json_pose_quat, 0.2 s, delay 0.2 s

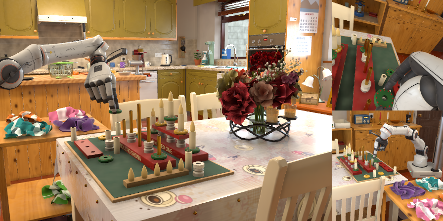R 598 372 929, 27 -3 -96, -8 -100 1, 25, tips 21 35 177, 22 99 178, 9 64 89, -15 60 79, -31 59 72. Camera 695 -863 1136, 8 98 -18, 100 -9 -1
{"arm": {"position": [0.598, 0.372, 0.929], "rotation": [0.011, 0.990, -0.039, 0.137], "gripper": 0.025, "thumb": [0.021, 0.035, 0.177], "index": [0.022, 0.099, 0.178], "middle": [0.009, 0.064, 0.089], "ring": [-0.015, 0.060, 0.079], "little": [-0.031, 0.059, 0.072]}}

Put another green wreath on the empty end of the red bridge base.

{"arm": {"position": [0.598, 0.378, 0.915], "rotation": [0.011, 0.989, -0.060, 0.136], "gripper": 0.010, "thumb": [0.023, 0.046, 0.174], "index": [0.023, 0.087, 0.176], "ring": [-0.015, 0.061, 0.079], "little": [-0.030, 0.059, 0.072]}}
